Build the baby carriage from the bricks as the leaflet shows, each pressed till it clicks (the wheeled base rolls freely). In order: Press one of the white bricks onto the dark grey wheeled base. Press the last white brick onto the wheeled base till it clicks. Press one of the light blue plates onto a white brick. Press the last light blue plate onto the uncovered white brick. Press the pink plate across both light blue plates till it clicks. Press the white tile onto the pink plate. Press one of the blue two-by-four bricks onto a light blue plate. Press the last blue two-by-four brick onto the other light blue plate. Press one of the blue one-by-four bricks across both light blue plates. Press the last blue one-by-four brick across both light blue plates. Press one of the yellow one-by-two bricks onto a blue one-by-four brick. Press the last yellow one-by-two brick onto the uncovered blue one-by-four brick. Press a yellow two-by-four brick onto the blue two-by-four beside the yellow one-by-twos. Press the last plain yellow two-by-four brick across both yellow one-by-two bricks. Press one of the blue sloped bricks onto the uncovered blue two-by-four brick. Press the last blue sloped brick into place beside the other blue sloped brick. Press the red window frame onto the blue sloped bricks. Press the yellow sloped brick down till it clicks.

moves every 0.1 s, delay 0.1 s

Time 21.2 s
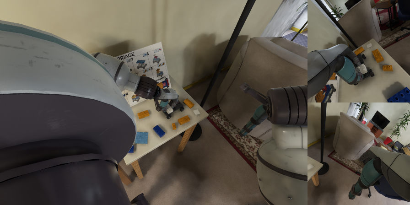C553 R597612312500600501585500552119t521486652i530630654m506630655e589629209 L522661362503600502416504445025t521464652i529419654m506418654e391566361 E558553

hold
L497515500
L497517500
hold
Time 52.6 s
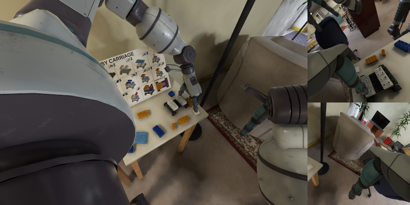C553 R596611311500600501585500552119t521486652i530630654m506630655e588629209 L548652365500600500447500585075t521507653i521378655m508446593e452526388 E558553

L459496471499511500500t500489500i500510500
L456501469499512500500t500490500i500510500
L455505468499512501500t500490497i500510496e470505494
L456506468499513501500t501490490i501510491e472505494
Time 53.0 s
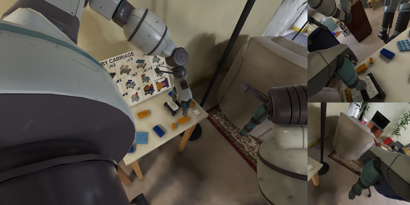C553 R596611311500600501585500552119t521486652i530630654m506630655e588629209 L533650354501600500459500591053t521492653i521391655m508446593e438526386 E558553

L456507468499513501500t502490486e472508493
L455511467499512501500t500498495i501504492e470513492
L456511469499512500500t500500497i501503493
L456513469499513501500t500497495i502504492
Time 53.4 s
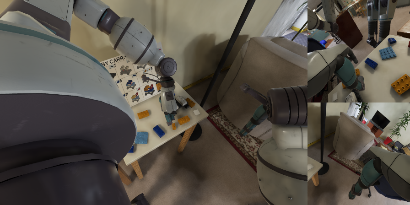C553 R597612312500600501585500552119t521486652i530630654m506630655e588629208 L515654341501600499476501597036t523480642i522402645m508446593e425531383 E558553

L456514469499513501500t500498495i501501497
L459516470499512501500t501499497
L461519472499511501500
L466521476500510501500
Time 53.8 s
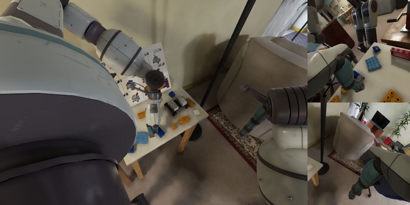C553 R597612312500600501585500552119t521486652i530630654m506630655e588629208 L497660328501600498494502600033t523479638i524405639m508446593e415537379 E558553

L477520484500507501500
L488517491
L496511497
L499504499499500500500
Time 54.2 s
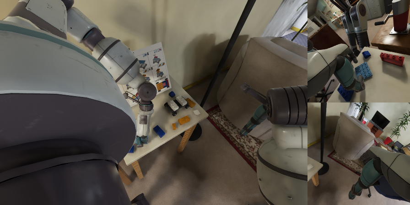C553 R597612312500600501585500552119t521486652i530630654m506630655e589629208 L486668320500600498504502600033t524479638i524405639m508446593e419537381 E558553

hold
hold
hold
hold
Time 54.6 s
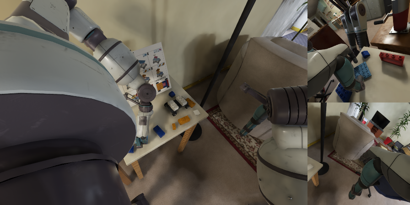C553 R597612312500600501585500552119t521486652i530630654m506630655e589629208 L486669320500600497504503600033t524479638i524405639m508446593e420537381 E558553

L501499501
hold
hold
hold
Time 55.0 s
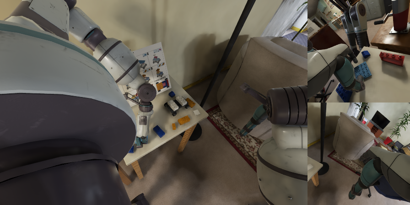C553 R597612312500600501585500552119t521486652i530630654m506630655e588629208 L486669320500600497504503600033t524479638i524405639m508446593e419537381 E558553

L499502501
L498504502
L498507502
L500509501
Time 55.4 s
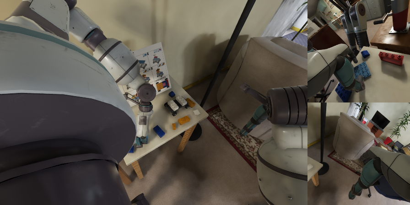C553 R597612312500600501585500552119t521486652i530630654m506630655e588629208 L486670321500600497504503600033t524479638i524405639m508446593e420537381 E558553

L501508501
L500505501
hold
hold
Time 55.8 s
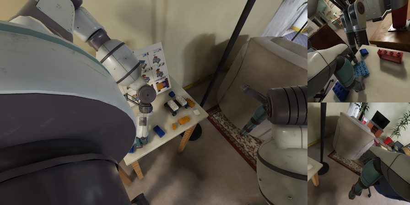C553 R597612312500600501585500552119t521486652i530630654m506630655e588629208 L486673321500600497504503600033t524479638i524405639m508446593e424537383 E558553

hold
hold
Lt500498497i500502497
Lt501495495i501505495
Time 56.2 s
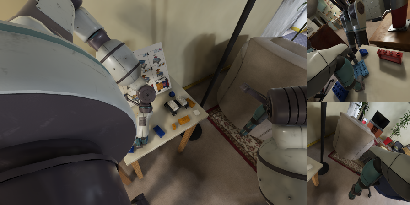C553 R597612312500600501585500552119t521486652i530630654m506630655e588629208 L486673321500600497504503600033t524479638i524405639m508446593e424537383 E558553

Lt500497498i500501500
Lt500497500i500503500
Lt500496500i500505499m500500496
Lt500494499i501507498
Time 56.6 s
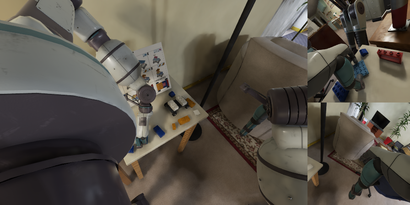C553 R597612312500600501585500552119t521486652i530630654m506630655e588629208 L486673321500600497504503600028t524475635i524408637m508446592e424537383 E558553

Lm501500496
Lm501500496
Lm500500496
Lm500500496
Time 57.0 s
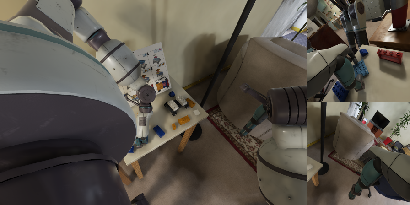C553 R597612312500600501585500552119t521486652i530630654m506630655e588629208 L486673321500600497504503600028t524475635i524408637m509446587e424537383 E558553

Lm500500496
L500499500
L501492500m500500496
L504484503500499500500
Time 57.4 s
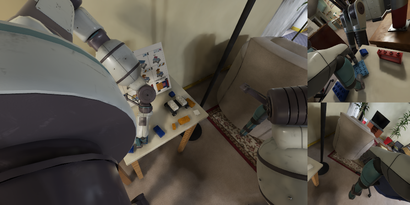C553 R597612312500600501585500552119t521486652i530630654m506630655e588629208 L486672321500600497504503600028t524475635i524408637m509446582e424537383 E558553

L512478513501495500500
L521475523501491500500m500498499e468511486
L529476531500488500500e478509490
L533479535500486500500
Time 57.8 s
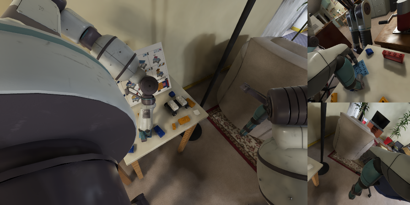C553 R597612312500600501585500552119t521486652i530630654m506630655e588629209 L492663328500600498496502600028t524475635i524408637m509445579e412539378 E558553

L536482538500485500500
L537485539500485500500
L537488539500485500500
L537489539501485499500
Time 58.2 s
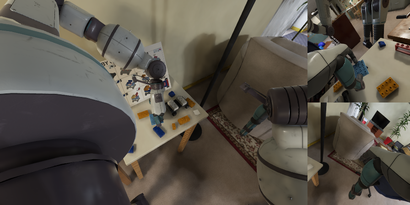C553 R597611311500600501585500552119t521486652i530630654m506630655e588629209 L506655343500600498474502597029t524475635i524408637m509444579e413537378 E558553

L536492539501486499500
L536495539500486499500
L535500537500486499500
L531505533501488500500
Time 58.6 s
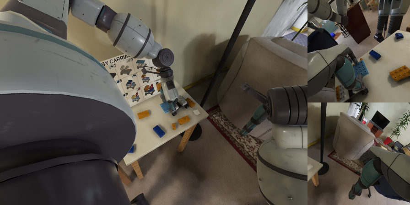C553 R597611312500600501585500552119t521486652i530630654m506630655e588629209 L522652359501600498455503589029t524475635i524408637m509444579e424530383 E558553

L520511522501492500500
L511514512501496499500
L503511504
hold
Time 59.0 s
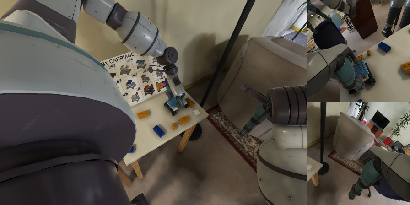C553 R597612311500600501585500552119t521486652i530630654m506630655e588629209 L530657368501600498446502584029t524475635i524408637m509444579e434529385 E558553

hold
hold
hold
hold
L500502501
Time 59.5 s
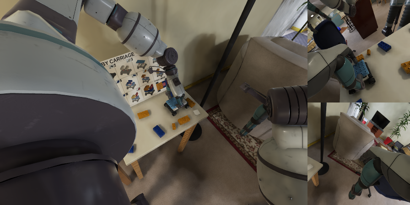C553 R597611311500600501585500552119t521486652i530630654m506630655e588629209 L530657368502600499446502584029t524475635i524408637m509444579e435529386 E558553

L499503501499500501500
L499503500
L500503500
hold
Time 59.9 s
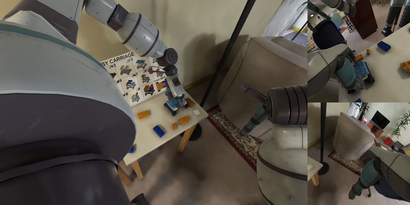C553 R597612311500600501585500552119t521486652i530630654m506630655e588629209 L529658368501600498446502584029t524475635i524408637m509444579e436529386 E558553

hold
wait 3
L501500499
hold
L501501499
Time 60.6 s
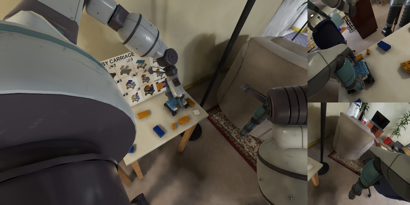C553 R597611311500600501585500552119t521486652i530630654m506630655e588629209 L530659368501600498446502584029t524475635i524408637m509444579e436530386 E558553

L500502500
L499502501
L499501502
hold
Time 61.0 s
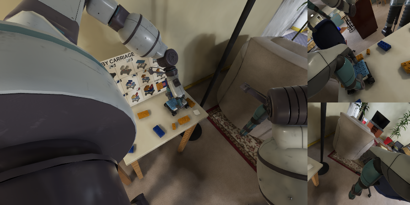C553 R597611312500600501585500552119t521486652i530630654m506630655e588629209 L530659368501600498446502584029t524475635i524408637m509444579e437530386 E558553

L500501500
hold
hold
hold
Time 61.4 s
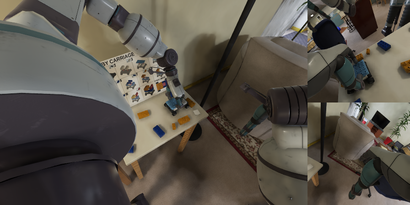C553 R597612311500600501585500552119t521486652i530630654m506630655e588629209 L530659368501600498446502584029t523475635i524408637m509444579e437530386 E558553

hold
hold
hold
Lt501497499i501503499
Lt500499500i500501500
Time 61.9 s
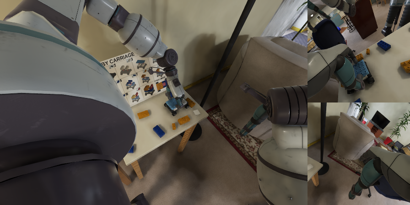C553 R597612311500600501585500552119t521486652i530630654m506630655e588629209 L530659368501600498446502584029t523475635i524408637m509444579e437530386 E558553

Lt500501501i500499501
L500501500t498501501i499499502
Lt497501503i499498503
Lt500502504i499497504
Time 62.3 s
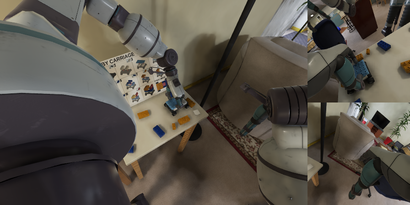C553 R597611311500600501585500552119t521486652i530630654m506630655e588629209 L530659368501600498446502584029t523476636i524408638m509444579e437530386 E558553

L500502500501500500500t501505507i499497506
Lt499504505i498495506
Lt499505504i498493506
Lt498505503i499496502
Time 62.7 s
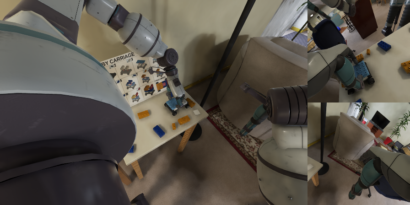C553 R597612312500600501585500552119t521486652i530630654m506630655e588629209 L530658368501600499446502584031t522476641i523406643m509444579e436529386 E558553

L500502501t498504502i500500499
L499499501i501502498
L499496501t500505501
L499493501t503504500m500500501
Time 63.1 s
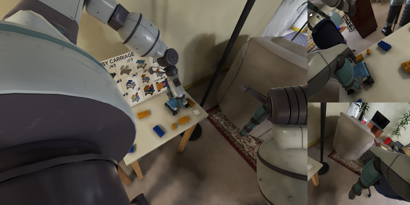C553 R597612312500600501585500552119t521486652i530630654m506630655e588629209 L530658368501600499446501584034t519478642i523403645m509444579e436529386 E558553

L500492500t503501500i500499500m500501506
L500493500m500502509
L500495500t501500500m500502509
Lm500500507
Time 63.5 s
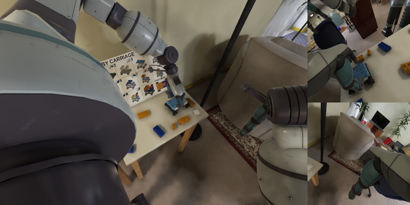C553 R597611312500600501585500552119t521486652i530630654m506630655e588629209 L530655368501600499446501584037t522481643i523403644m509445585e434529385 E558553

Li500499500m500500505
hold
hold
L502500500t502497494i501503494
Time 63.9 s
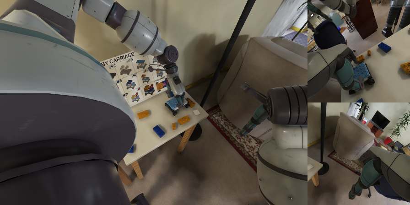C553 R597611311500600501585500552119t521486652i530630654m506630655e588629209 L530655368501600499446502584037t522481643i523403644m509446592e434528385 E558553

L503500501501500501500t502496492i501505492
Lt501496492i501504493
Lt501496496i501504497
Lt501496498i501504498
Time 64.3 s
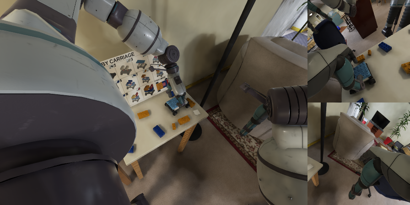C553 R597611311500600501585500552119t521486652i530630654m506630655e588629209 L530655368500600500446500584030t524477635i524407636m509446593e435528386 E558553

L500500500t500497499
Li501505500
Lt500498500
Lt500496500i500504500
